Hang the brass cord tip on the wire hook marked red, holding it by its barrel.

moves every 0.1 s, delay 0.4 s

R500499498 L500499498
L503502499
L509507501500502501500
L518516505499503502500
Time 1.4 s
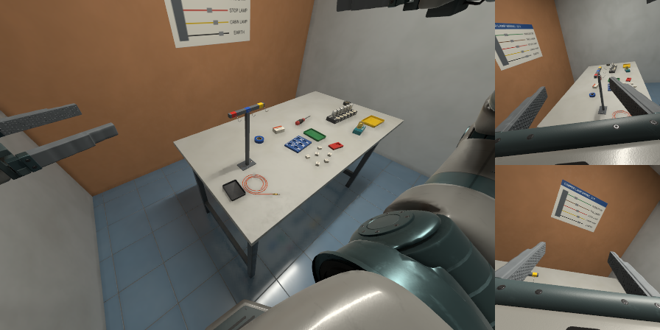C543 R563492375466507594590475534128e638552324 L419541332550507586586507449128e361608237

L527523508498505503500
L536530511497507505500
L544537513496510506500
L549542515495512507500
L552544516494513508489
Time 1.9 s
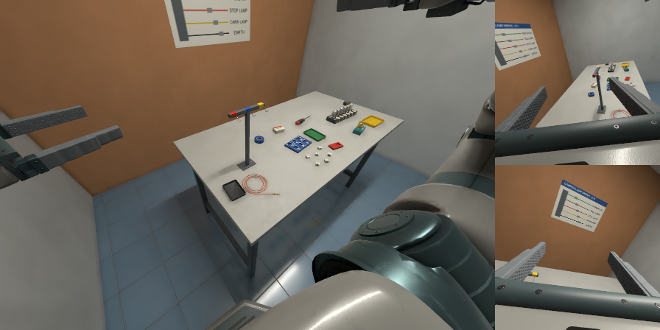C543 R563492375466507594590475534128e638552324 L423544333552508585585507448128e364611239

L553544516494513509500
L553544515494514509492
L554544515493515509500
L553544514493516510491
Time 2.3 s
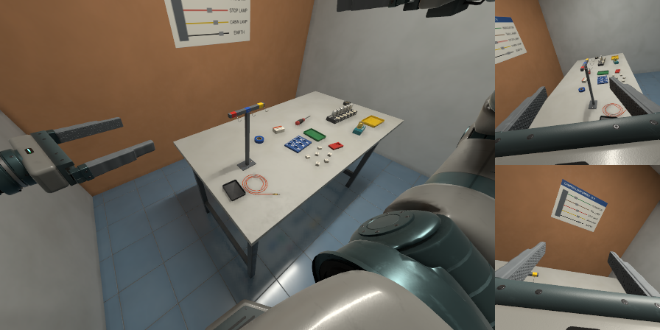C543 R563492375466507594590475534128e638552324 L437557338560516578578510438126e369614245

L553544514493516511500
L552544514493516511492
L552544514493516511500
R499498498 L552544514493517510491
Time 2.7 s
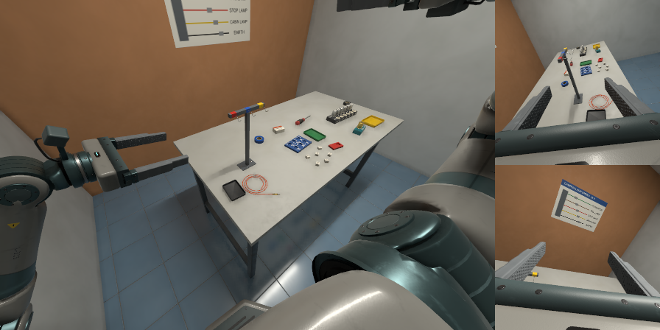C543 R563492374466507594590475534128e638552324 L455572344570528566565513425100e376615254

L552544514493517510500e534493537
L551543514493516510491e537492538
L551543514493515511500e539491537
L550544514493515511491
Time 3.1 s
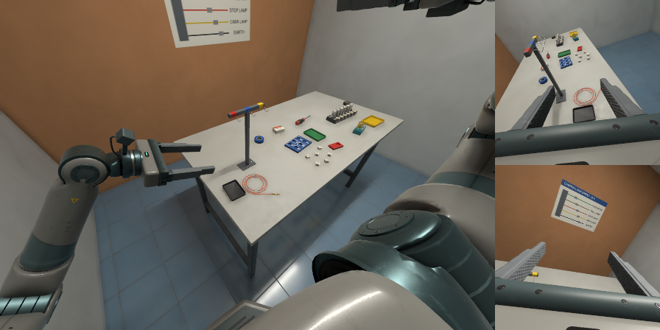C543 R563492374466507594590475534128e638551324 L475589350577543547546513412083e385613266

L549544513494515510500
L549545513494514510492
L548545513494513509500
L547546513495513509491
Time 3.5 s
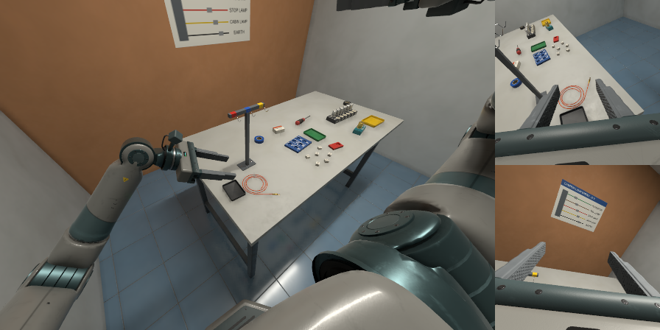C543 R563492374466507594590475534128e638551323 L490602355578554530530510405065e397611278

L546546513495512508500
L544546512496510507496
L539544510497508506500
L532539507
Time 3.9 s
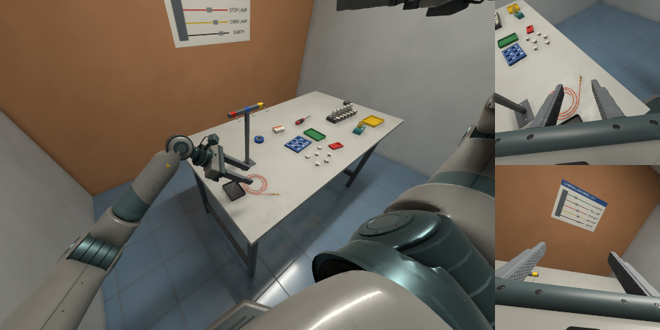C543 R563492374466507594590475534128e638551323 L509619360575565510510504401048e412607288

L523532505500502502500
L515524502
L508515501
hold
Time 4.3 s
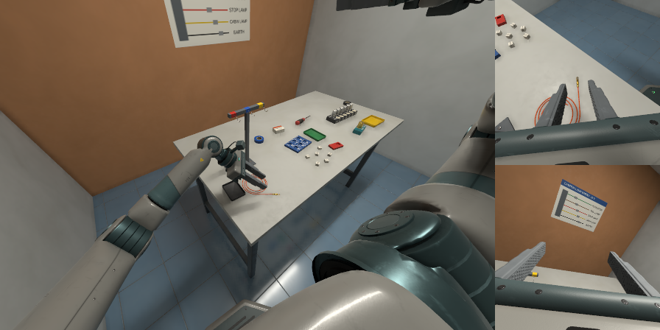C543 R563492374466507594590475534128e638551323 L521632364572570500500500400044e428604294

L501502499
hold
hold
hold
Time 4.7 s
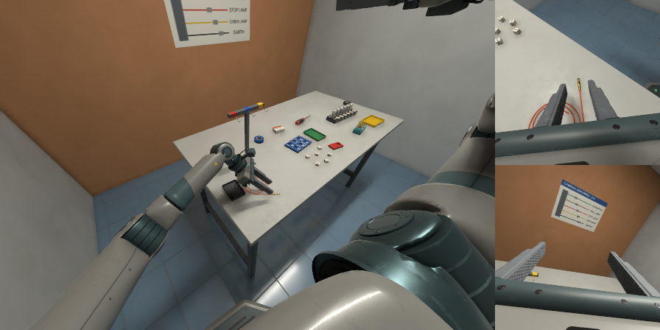C543 R562492374466507594590475534128e638551323 L526641365571571499499500400044e432605294

hold
hold
L500498498
L499497498
hold
L499498498
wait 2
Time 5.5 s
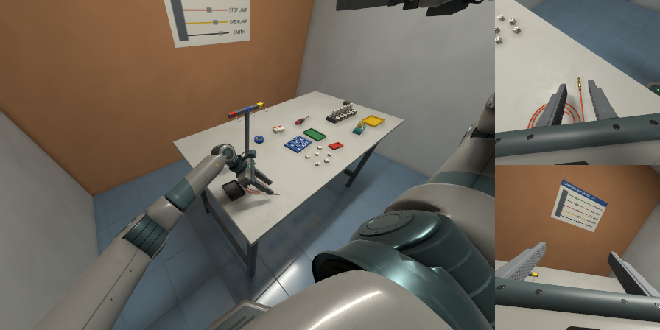C543 R562492374466507594590475534128e638551323 L526641365571571499499500400044e432605294

L505502498500500501495
L509506497500501501481e514502501
L515511497
L516515497500501500494
L515517497
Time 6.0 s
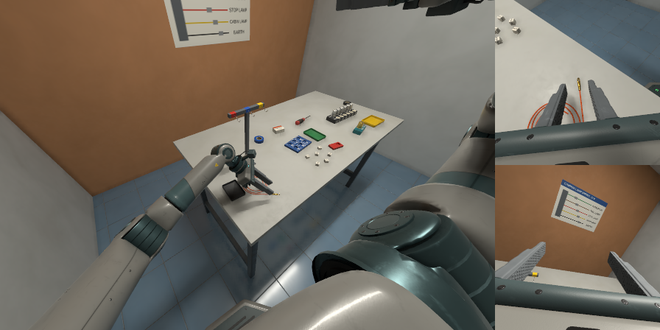C543 R562492374466507594590475534128e638551323 L526641365571571499499500400044e432605294

R499499498 L512515497500500500500
L508511498
L504507499
L502504499
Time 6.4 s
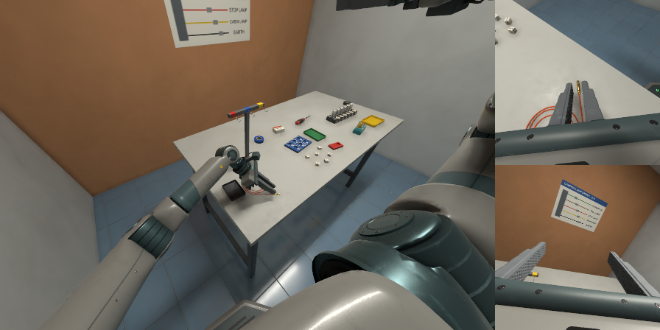C543 R562492374466507594590475534128e638551323 L531645364570571498498500400019e438607294

L501502499
L500501498
hold
L500500498500500500481
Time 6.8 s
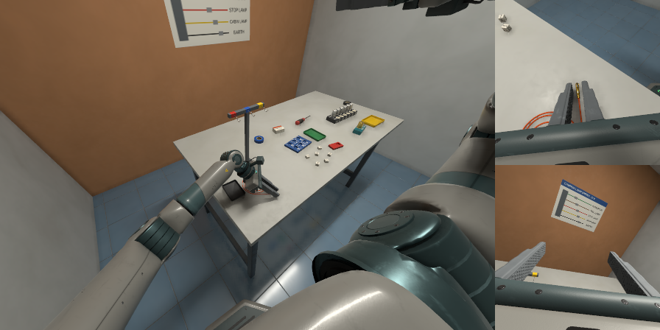C543 R562492374466507594590475534128e638551323 L533649364570571498498500400019e440608294

hold
hold
hold
hold
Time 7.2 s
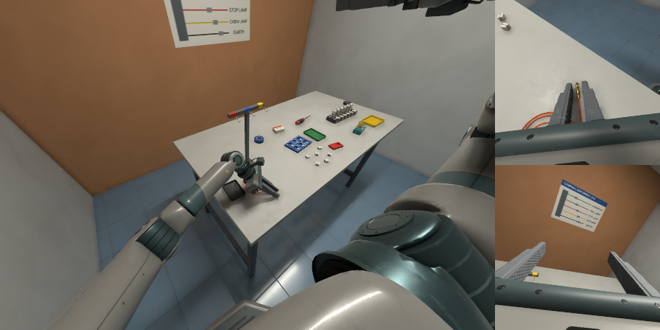C543 R562492374466507594590475534128e638551323 L533649364570571498498500400015e440608293

hold
L499493499
L499484499
L496471500501498500500
L493460501501495499500
L487447503502491498500
L481438505503487498500e472490502
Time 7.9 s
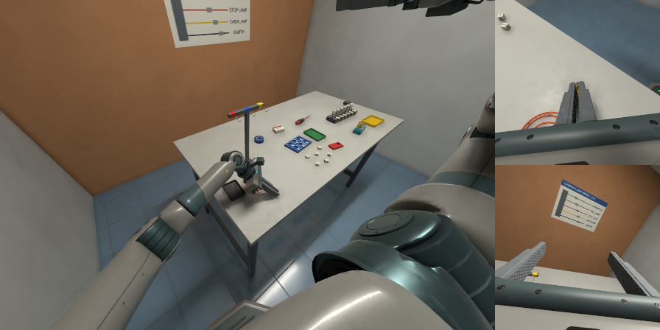C543 R562492374466507594590475534128e638551323 L533648364570571498498500400006e440608294

L476433507504484497500
L472432509504482497500
L469433511504480496500
L466434512505479496500
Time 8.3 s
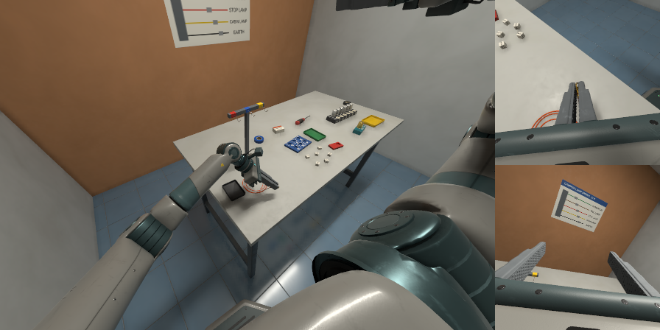C543 R562492374466507594590475535128e638551323 L530633365571571506507502400006e432604295

L463436513505479496500e473485500
L461436514505479496500e476483501
L459438516504479497500e479480502
L458439518504480497500
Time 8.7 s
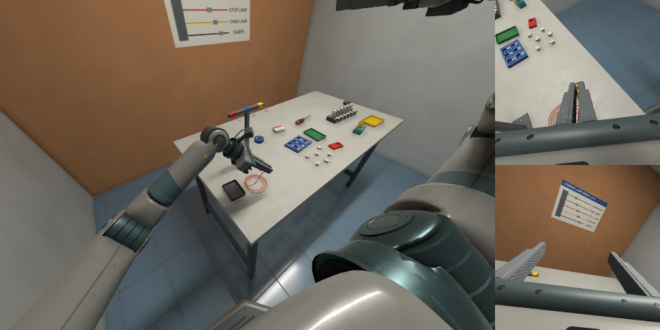C543 R562492374466507594590475535128e638551323 L520611369569567525529506404006e421600295

L458443520504481497500
L459447522504484497500
L463457523503488498500
L469466522503491499500
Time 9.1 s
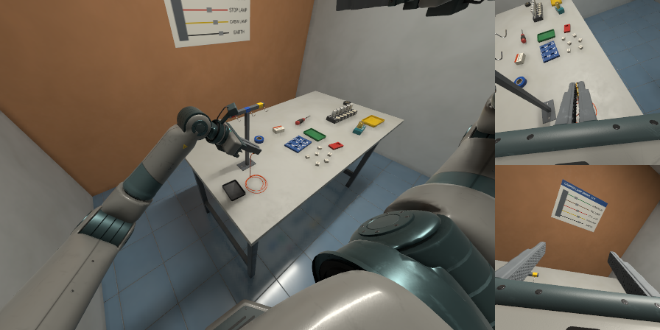C543 R562492374466507594590475534128e638551323 L505588376562563547554509416006e413594295

L478478519
L486487515
L492493509
hold
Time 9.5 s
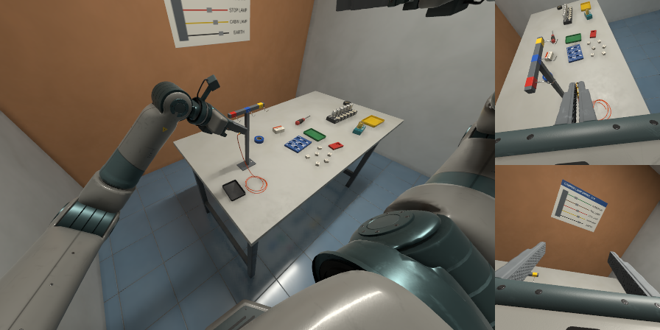C543 R562492374466507594590475534128e638551323 L494575383557560556564510424006e408585296

hold
hold
hold
hold
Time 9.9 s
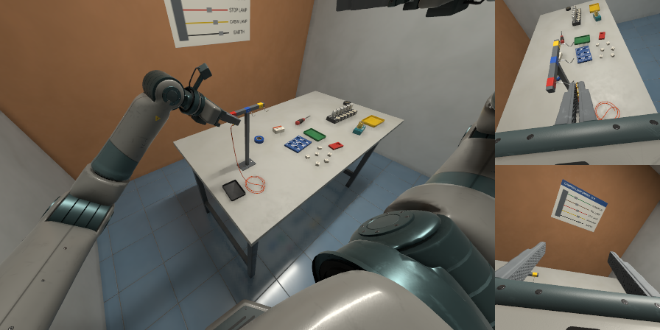C543 R563492374466507594590475534128e638551323 L491572387556559558566511425006e407582297

hold
hold
hold
hold
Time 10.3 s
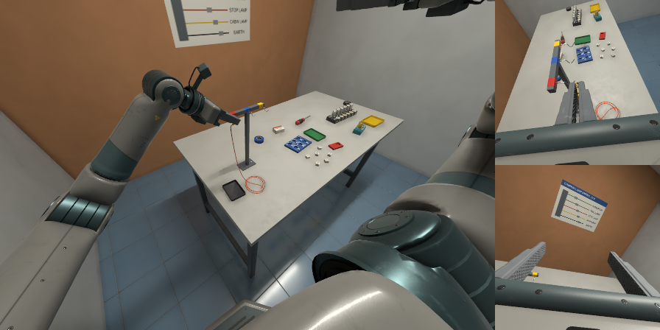C543 R563492374466507594590475534128e638551323 L491572387556559558566511426006e407582297

hold
hold
hold
hold
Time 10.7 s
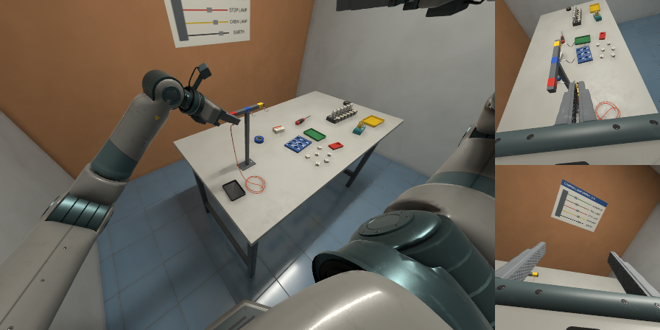C543 R562492374466507594590475534128e638551323 L491572387556559558566511426006e407582297

hold
L501499500
L502498501
L503498502
L504498502
L504498503
L504498503
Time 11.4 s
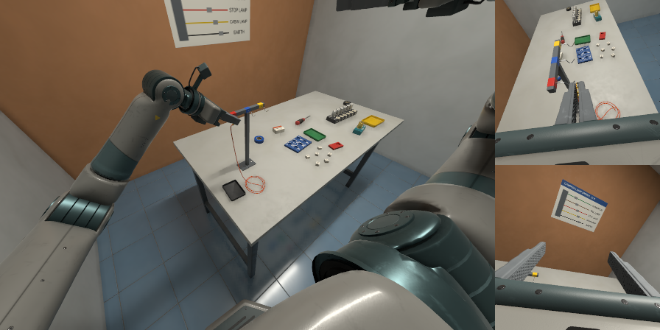C543 R562492374466507594590475534128e638551323 L491572387556559558566511425006e407582297

L502499503
L501501503
L500502502
L499502502
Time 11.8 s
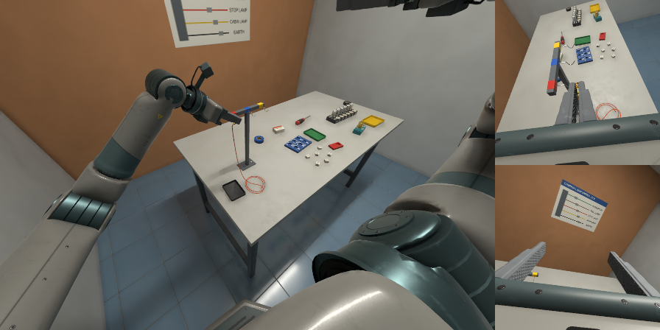C543 R563492374466507594590475534128e638551323 L492572388556559558566511425006e409581298

L498502501
L498503501
L497504501
L496504502
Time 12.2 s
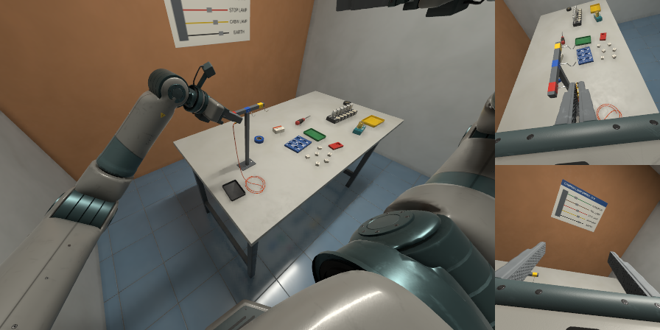C543 R562492374466507594590475534128e638551323 L493572390556559558566511425006e409581298

L496504502
L496504501
L497503500
hold
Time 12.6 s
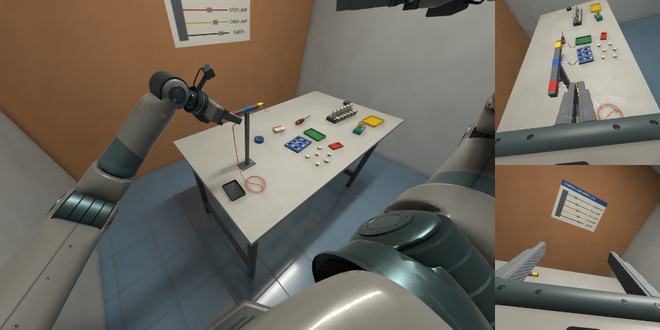C543 R562492374466507594590475534128e638551323 L492574391556559558566511425006e409582298

hold
hold
L499499499500500500520
hold
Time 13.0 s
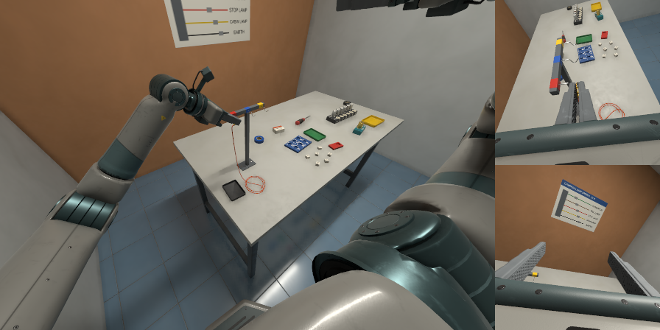C543 R562492374466507594590475534128e638551323 L491575392556559558566511425006e409583298

hold
hold
L500498497500500500505
L499497495
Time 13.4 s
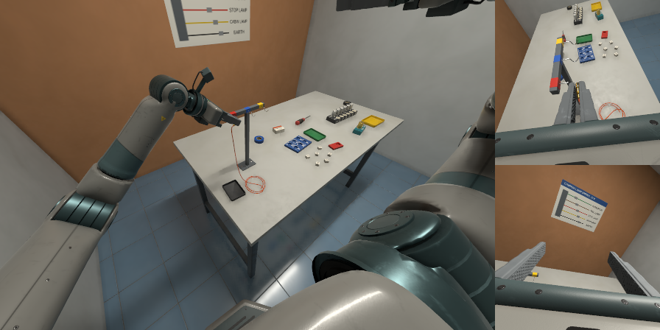C543 R563492374466507594590475534128e638551323 L491576392556559558566511425026e409583298

L498494490500500500510
L496490484
L496486475500500500510e493501497
L498483466
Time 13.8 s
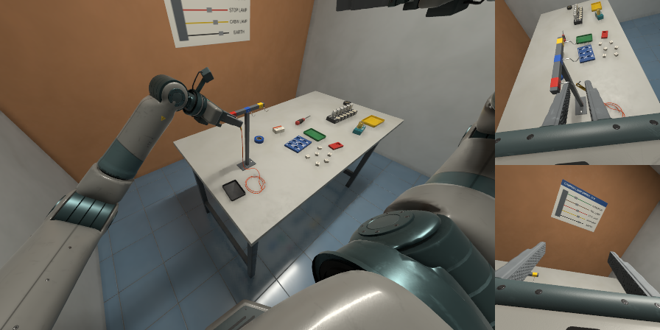C543 R562492374466507594590475534128e638551323 L491575392556559558566511425031e409583298

L501482459500500500510
L504482457
L506485459500500500510
L507489466
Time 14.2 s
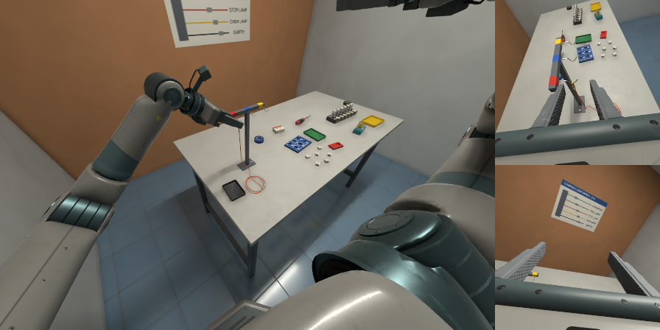C543 R562492374466507594590475534128e638551323 L490572385556559558566511426051e406583296

L506492475
L504495485
hold
hold
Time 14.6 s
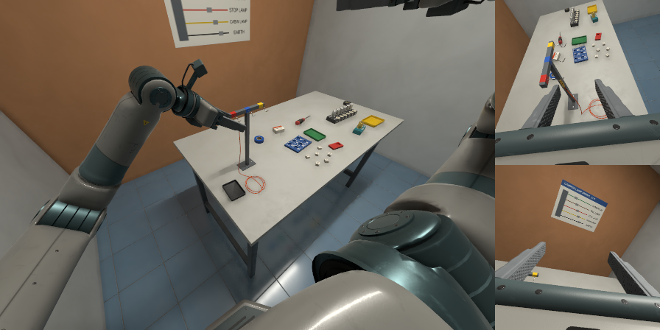C543 R563492374466507594590475534128e638551323 L491567373556559559566511426071e403583295

hold
hold
hold
hold
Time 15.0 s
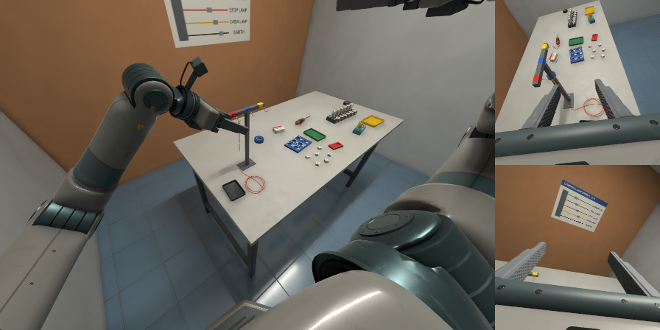C543 R563492374466507594590475534128e638551323 L492566369556559558566511426071e402583295

hold
hold
hold
hold
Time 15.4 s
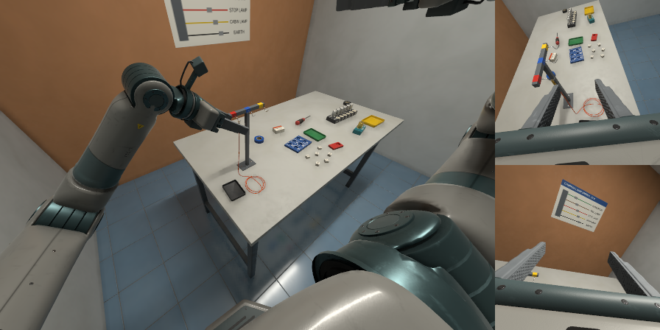C543 R563492374466507594590475534128e638551323 L493566369556559558566511426071e402583295

hold
hold
hold
hold
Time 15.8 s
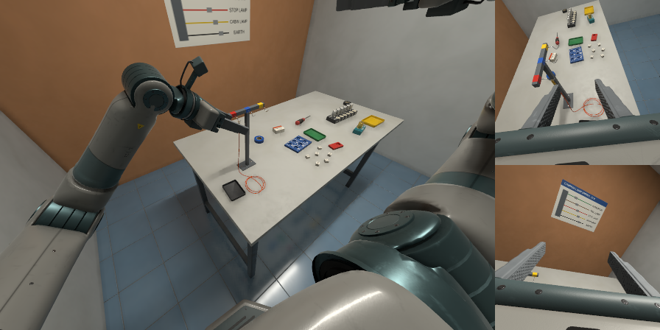C543 R563492374466507594590475534128e638551323 L493566369556559558566511426071e402583295

hold
hold
hold
hold
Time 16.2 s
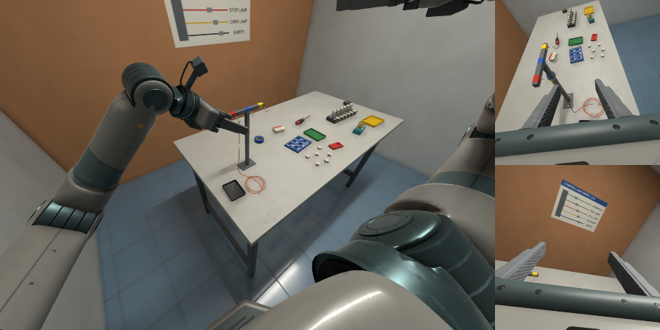C543 R563492374466507594590475534128e638551323 L493566369556559558566511426071e402583295

hold
hold
hold
hold
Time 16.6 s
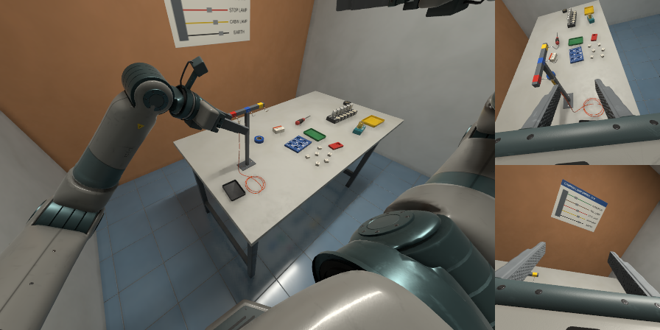C543 R563492374466507594590475534128e638551323 L493566369556559558566511426071e402583295

done
